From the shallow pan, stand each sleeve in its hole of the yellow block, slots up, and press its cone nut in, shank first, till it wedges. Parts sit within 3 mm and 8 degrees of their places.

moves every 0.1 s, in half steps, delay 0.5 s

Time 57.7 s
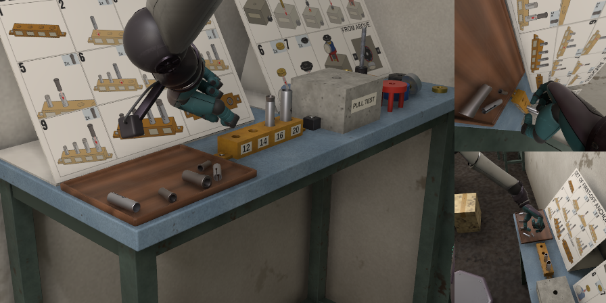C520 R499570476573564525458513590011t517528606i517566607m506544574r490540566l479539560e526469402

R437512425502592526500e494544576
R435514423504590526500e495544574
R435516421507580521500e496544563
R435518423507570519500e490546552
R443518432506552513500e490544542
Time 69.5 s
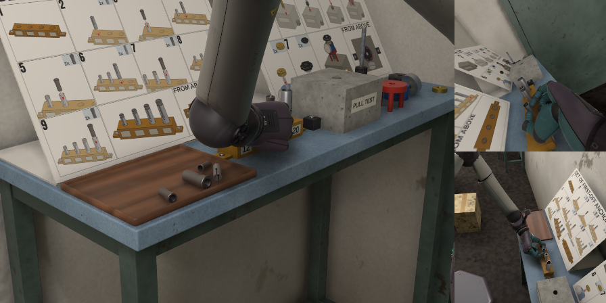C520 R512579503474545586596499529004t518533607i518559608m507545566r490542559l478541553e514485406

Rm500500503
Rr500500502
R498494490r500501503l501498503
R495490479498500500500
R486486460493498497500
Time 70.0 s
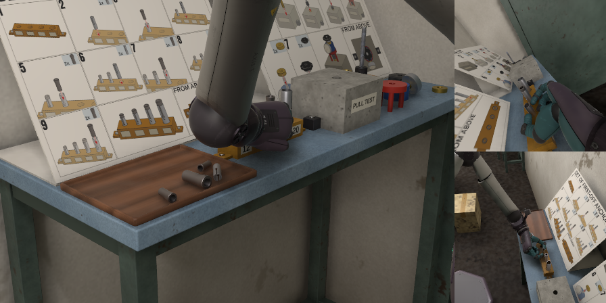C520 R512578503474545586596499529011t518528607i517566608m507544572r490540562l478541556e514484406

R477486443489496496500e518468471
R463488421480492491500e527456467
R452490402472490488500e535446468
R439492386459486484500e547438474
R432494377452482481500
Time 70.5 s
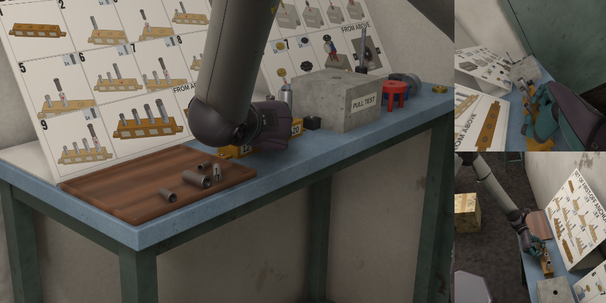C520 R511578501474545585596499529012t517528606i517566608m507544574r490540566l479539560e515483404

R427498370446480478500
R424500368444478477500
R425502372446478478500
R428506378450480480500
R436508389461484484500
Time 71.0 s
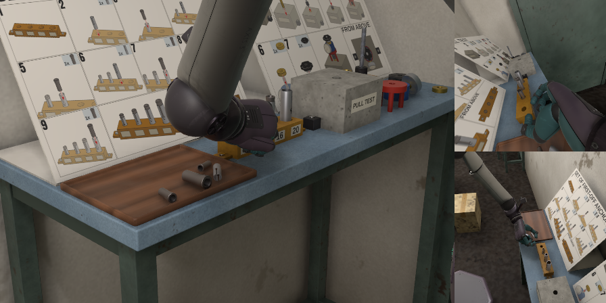C520 R502576482473563573593498536012t517528606i517566608m507544574r490540566l479539560e522473399

R444510404470488489500
R458512426481492493500
R469514446
R483512468
hold
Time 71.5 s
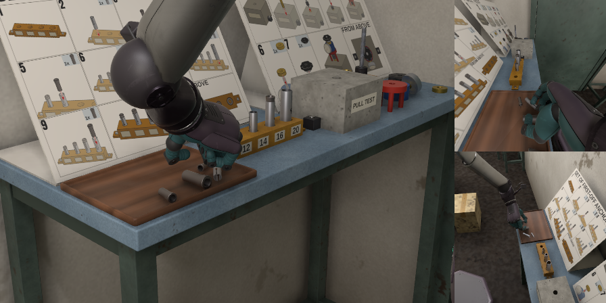C520 R489578459476585547588498548012t517528606i517566608m507544574r490540566l479539560e528467399

R499502494498500500500
hold
hold
hold
R502510502
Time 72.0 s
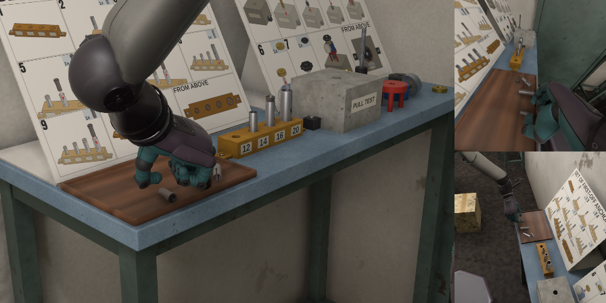C520 R482581446478590537585500552012t517528606i517566608m507544574r490540566l479539560e527468399

R502522502500502500500
R502532502
R502532502e479522495
R502528502
R502520502
hold
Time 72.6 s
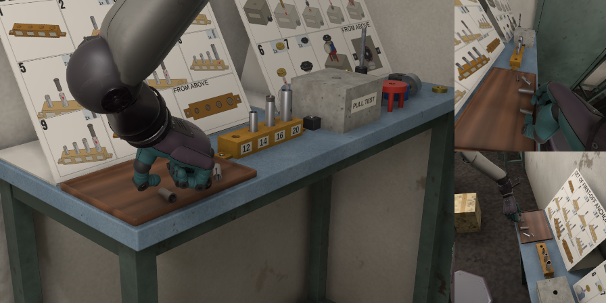C520 R482581445478591536585500552012t517528606i517566608m507544574r490540566l479539560e526469399

hold
hold
hold
Rt501505500i501495500
hold
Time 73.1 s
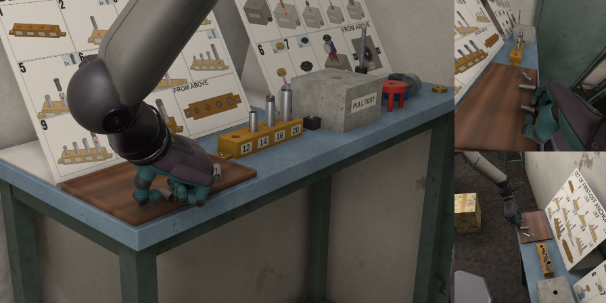C520 R482587446478591536586500551012t517528606i517566608m507544574r490540566l479539560e523472398

Rt500504500i500495500
Ri500495500
Rt500501500i501495500
Rt500502500i501495500
Rt500499500i500499500
Rt500502498i500498498m500500499r500500498l500501499
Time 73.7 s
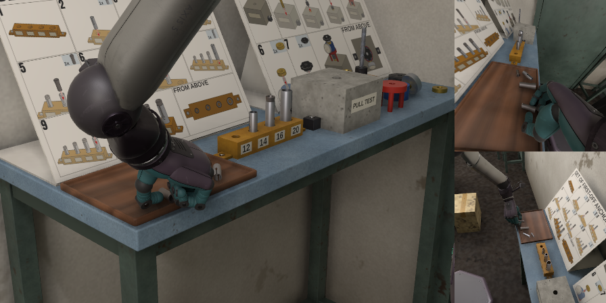C520 R482587446479591536586500551005t518532606i518561608m507544574r490540566l479539560e523472398

Rt500504498i500496497m500500497r500500497l501500497
Rt501505497i501496497r500500497l501500497
R502496502t501504499i501496499m500500497r500500497l501500497
R505488503t500501500i500498500m500500497r500500497l500500497
R507480509498496498500m500500497r500500497
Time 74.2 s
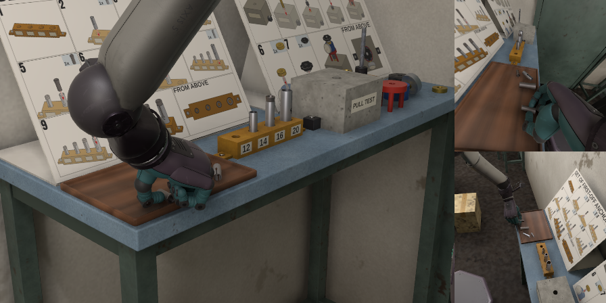C520 R482587446478591536586500551002t517533606i519557608m507544574r490540566l479539560e523472398

R511472517491492497500m500500497r500501498l500501498
R517466528485484494500
R523462541478476491500
R528462552472468486500
R532462560464460479500
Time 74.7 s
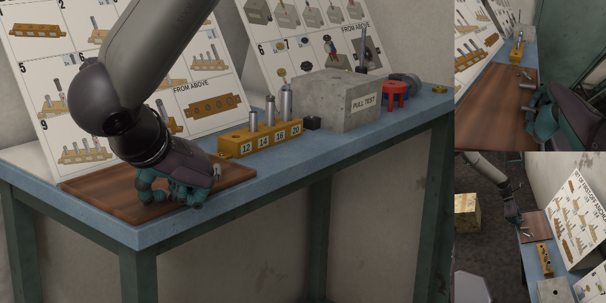C520 R482586446478591536586500551001t518534606i518556608m507544569r490540561l479539555e523471398

R533464566457452474500
R535466569455444469500
R536468571452440463500
R536470571453436459500
R535474569454436455500
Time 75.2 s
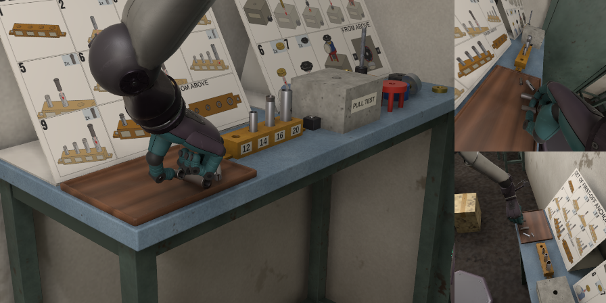C520 R485581452480595522578502562001t518534606i518556608m507544567r490541560l479540554e530466403

R535476567458436450500
R533478566461436447500i501497498
R532480564465436445500e485536547
R533480566471436444500t500502499r499501499e478538540
R533480566475436441500t500503499i500496498m500501498r499501498l500501499e473540533
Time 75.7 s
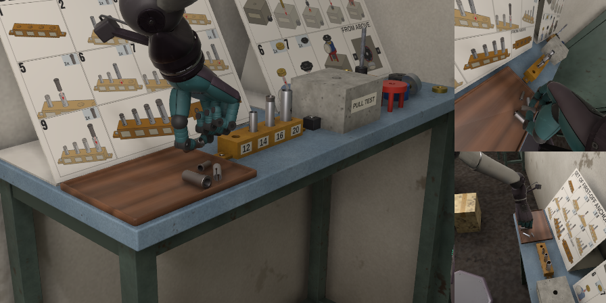C520 R493574465504599486549510587001t518534606i518556608m507544567r490541560l479540554e541463419

R535482567478436439500t500504498l500501498e470540529
R535482569482436436500i501495498m500501497r500501498
R538484571488438437500t501505497i501495497r500501498
R538484575492440438500t501505498l500501499
R538486577497444444500t501506498i501494497
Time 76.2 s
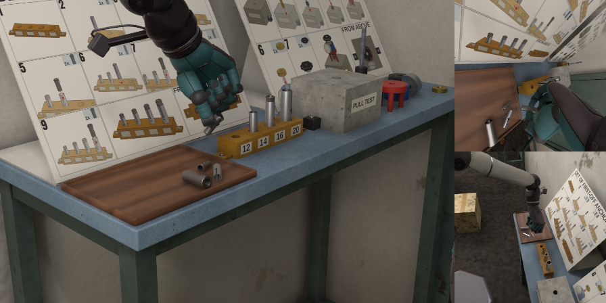C520 R500570477547585476515519597001t518534606i519556608m507544566r490542559l479541553e539470428

R538486577500450449500
R535490569502462461500
R531496558502474475500
R525502541t501505498i501495498m500500499
R516502524t500503499i500497499
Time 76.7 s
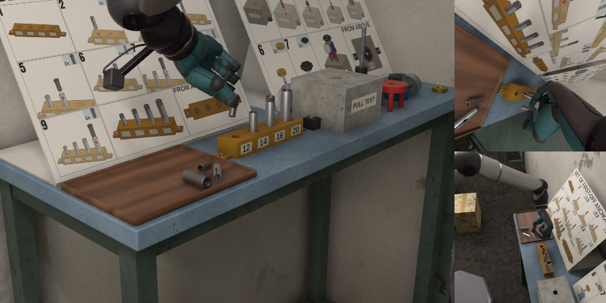C520 R508566492583556497485528595001t518535606i519556607m507545563r490543556l478542551e534476432

R508500511500498498500t500502499m500499502r500500501l501499501
Rr500499502l501499502
Rm500499503
hold
hold
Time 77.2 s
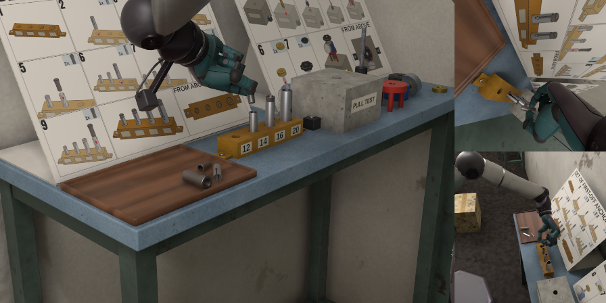C520 R513565503590541513473531591001t518535606i519555608m507545562r490543556l478542551e534478434

R504508497506500511500
R503516495509502521500
R503518495509502521500
R504516497
R502512500
R502508500
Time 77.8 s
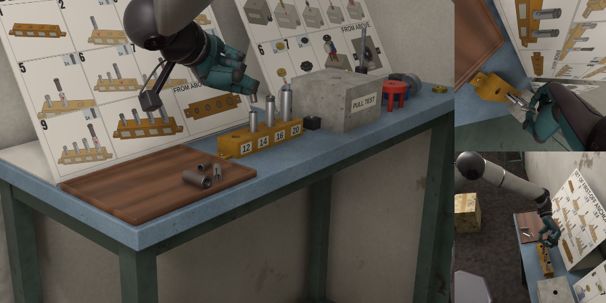C520 R514565504590541513473530591000t518534606i519556608m507544566r490542558l479541553e534478434

R500506502
R501504504
R499502506507500503500
R501500506515500504500
R502500500526500508500
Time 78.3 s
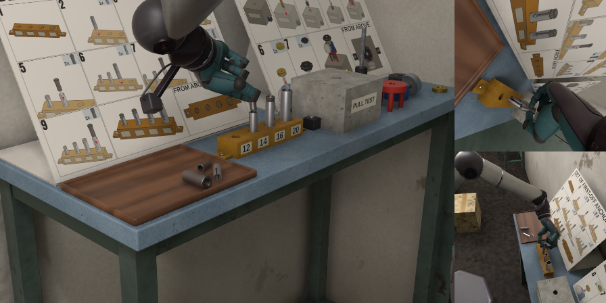C520 R514568504586548514472524593000t518534606i519556608m507544566r490542558l479541553e535477434

R503500493534500509500
R504502487538500512500e474498466
R504504487538500512500
R504508489532500509500
R505510491521500507500
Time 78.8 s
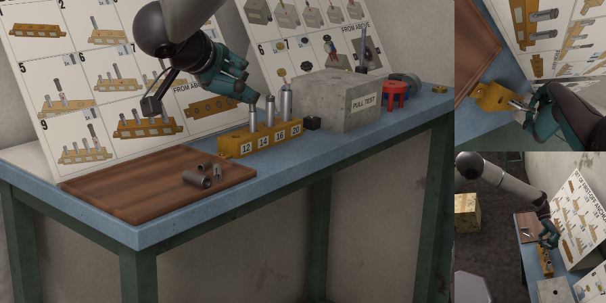C520 R514569505586549516471518594000t518534606i519556608m507544566r490542558l479541553e534478433

R503514495
R502514498
R502510500502500500500
R502506500
Rt502503499m500500501r500500501l500499501
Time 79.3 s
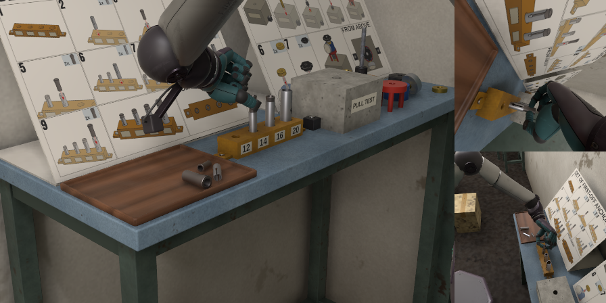C520 R514570503582550527471495596000t518534606i519556608m507544566r490542558l479541553e530478428

Rt502504498
Ri501496498m500501499r500501499l500500499
Rt503505498m500501498r500501498
Rt502504498
Rt501501499i500499499m500499501r500499501l500500501
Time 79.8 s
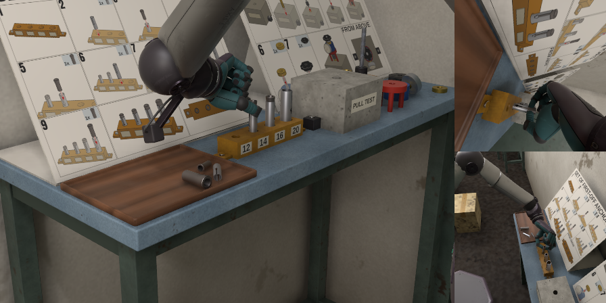C520 R514572503582550529471493595000t516535606i519556608m507544566r490542559l478541553e529479428

Rt500499500i500501500
Rt500496500i499503500
Rt500494501i499505500
Rt501491501i499509500m500500504r500500502l500500502
Rt502492501m500500506
Rt503493501m499500506r500500502l501498503
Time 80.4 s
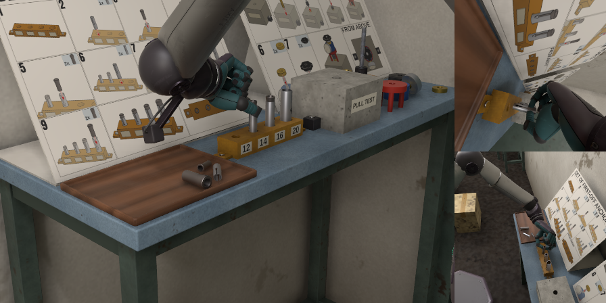C520 R514572503582550529471493595000t516535606i519556608m507544565r490542558l478541553e529479428

Rt501501501i500501500r500500502l501498503
Rt500504500m500500502r500500502l501499503
R502496500r500500502
R502488500m500500501r500500502l500500502
R502482498r500500502
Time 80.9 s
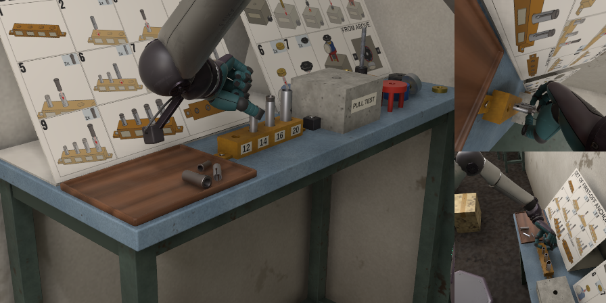C520 R514572503582550529471493595014t517525606i518565608m507543571r490541561l478541555e529479428

R506478489
R509480480r500499501
R512486472r500499501
R511494470
R510504476
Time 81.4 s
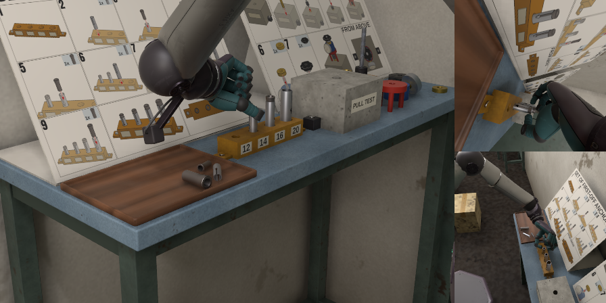C520 R514572503582550529471493595012t517528607i518566608m506543574r490541564l479539559e529479428

R506512487
R503516493
R502516498
R502512500
hold
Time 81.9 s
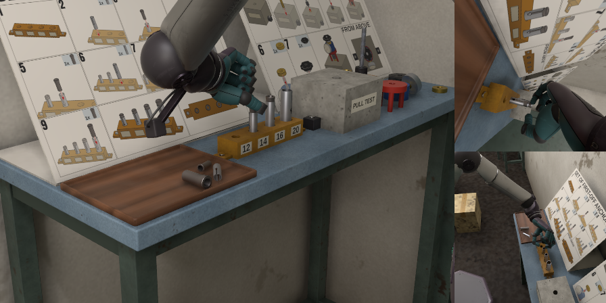C520 R515569499582550529471493595011t517528606i518566608m506543574r490540566l478539560e531475425

hold
hold
R494504491496500503500t500497500i500504500
R487500480497504507500
R479496467495510517500i499504501
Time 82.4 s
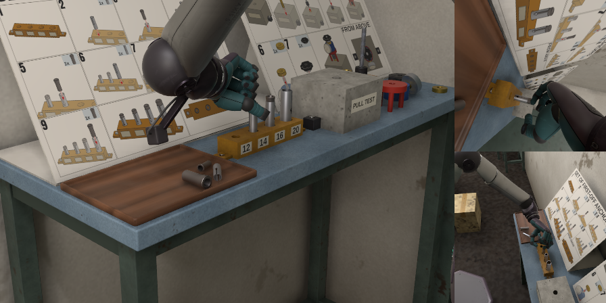C520 R516570498582550529471492595011t517528606i517566607m506543574r490540566l478539560e530476425

R473496456494518529500
R471496446495526543500
R473496442497532555500i500499500
R472498440500536565500
R474500437503540572500i500499500
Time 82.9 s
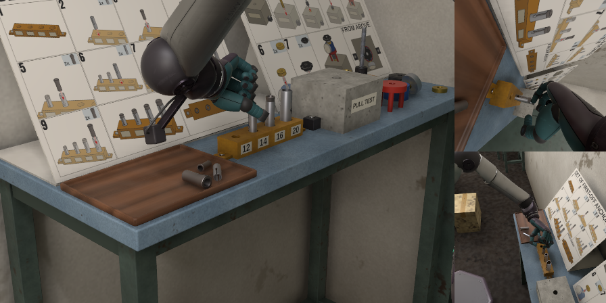C520 R514571496581552527473492596016t517525606i517570608m506543574r490540566l478539560e530476425

R474502439510544575500
R474504439514546577500
R475506441520546576500
R475508441526544573500
R476508439531544570500
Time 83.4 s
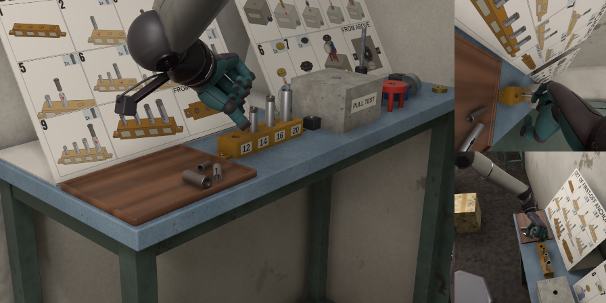C520 R508572485561578512496488599016t517525606i517570608m506543574r490540566l478539560e535469422

R476510437535544567500
R474512437541544564500e475494445
R474514435542542558500e463506443
R472516436540538550500
R474518437537532541500
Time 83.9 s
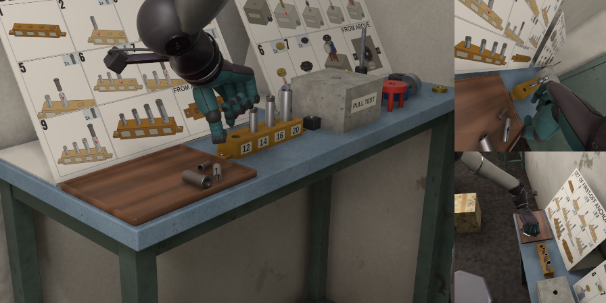C520 R501574473520597512532482593016t517525606i517570608m506543574r490540566l478539560e540463416

R477518447529524530500
R483518458519516519500
R490514473
hold
hold
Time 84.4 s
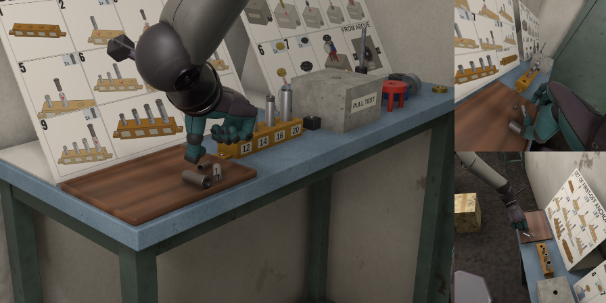C520 R494576462489593536562478575016t517525606i517570608m506543574r490540566l478539560e534464406

hold
hold
R504512501500498500500
R504524501500494500500
R504532501
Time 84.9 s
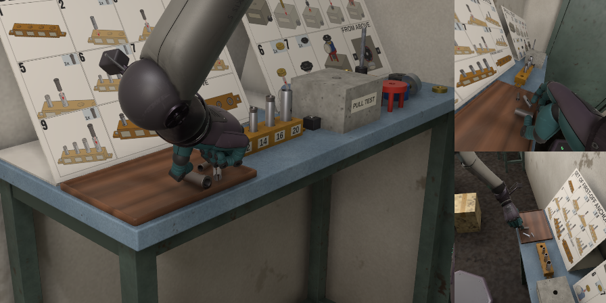C520 R492579457485588544569478569016t517525606i517570608m506543574r490540566l478539560e529467403

R504532499
R504526499
R502520500
R500514498499500504500
R495510495495500507500
R494506491490500512500
R492506489486500514500
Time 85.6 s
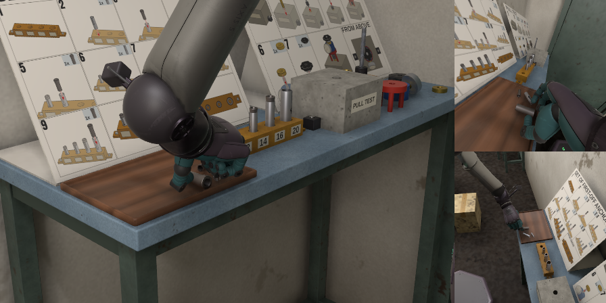C520 R492583457484588544567478570016t517525606i517570608m506543574r490540566l478539560e526470403

R492506489482500517500
R490506489482500517500
R493504491486500512500t499499500
hold
Rt499498501
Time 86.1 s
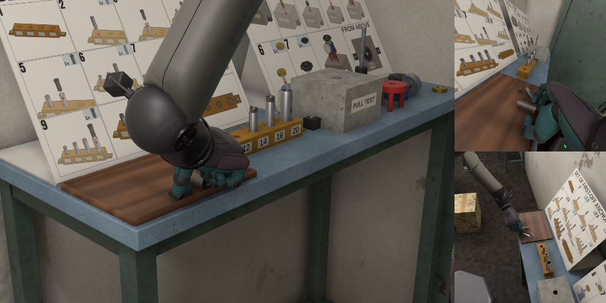C520 R491586456481589542568481571016t517525606i517570608m506543574r490540566l478539560e526470404

hold
hold
R502500502500510500500t499498501
R503500504500522500500
R503500506500534500500t499498501
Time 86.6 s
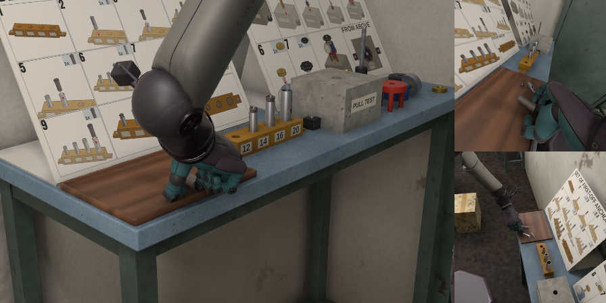C520 R489587454473590533569494572015t517526606i517570608m506543574r490540566l478539560e529467406

R503500508500538500500t500498501
R505502507500540500500
R505502507500536500500
R505502505500526500500
R503502506500516500500
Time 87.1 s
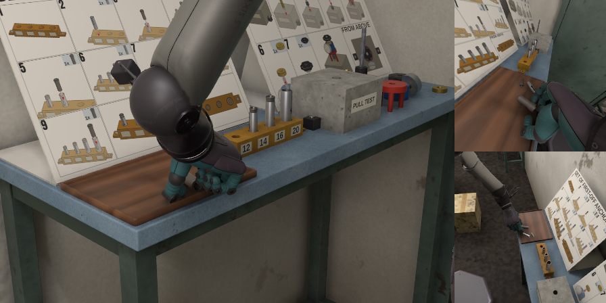C520 R489587454475591534573495568016t516525606i517570608m506543574r490540566l478539560e529468406

R503502504
hold
Rt500500501
hold
Rt501505500i501495500
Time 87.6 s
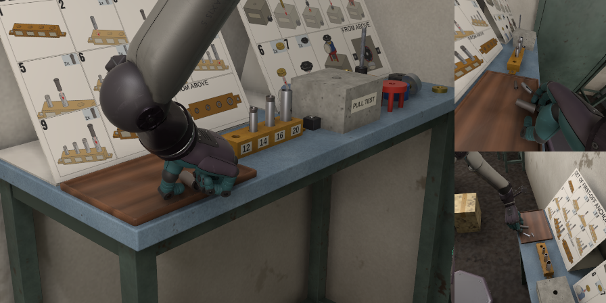C520 R490587454482591538586495551018t517524606i517570608m506543574r490540566l478539560e526471408

hold
Ri501495500
Rt500502500i500495500
Ri500495500
Rt499502500i500494500
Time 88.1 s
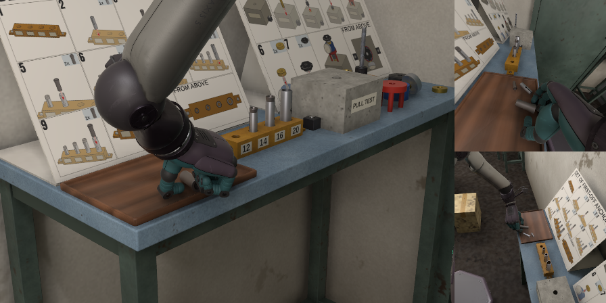C520 R490587455483591539587496548017t517524607i517569608m506543574r490540566l478539560e526472409

Rt500504500i501494499
Rt499500500i500498499
Rt500503499i501497498m500500499r500500499l501500499
Rt500505498i501495497m500500497r500500497l501500497
Ri501495497
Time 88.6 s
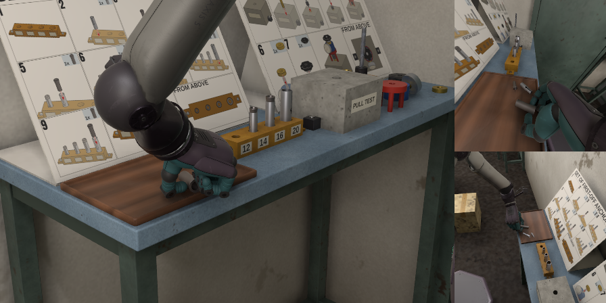C520 R490587455483591539587495548008t518529606i518561608m506543574r490540566l478539560e526472409

R505492503t500503498m500500497r500500497l501500497
R505484507500498500500t499500499i500497498m500500497r500500497l501500497
R510474515496494499500m500500497
R514466524491490497500m500500497r500501498l500501498
R522458537483482493500m500501498
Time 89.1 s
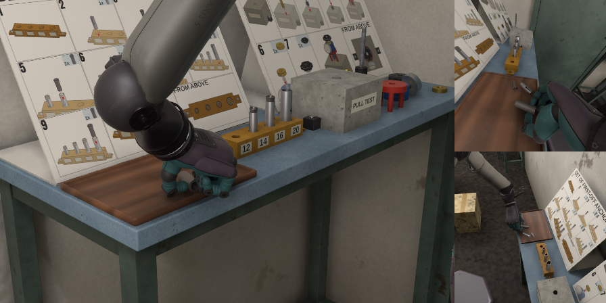C520 R490587455484591539587495548006t518531606i518560608m506543573r490540565l479539559e526472409

R530452550474474490500
R536448561465464485500
R541448570458456480500
R542450576453448473500
R545452580450442467500
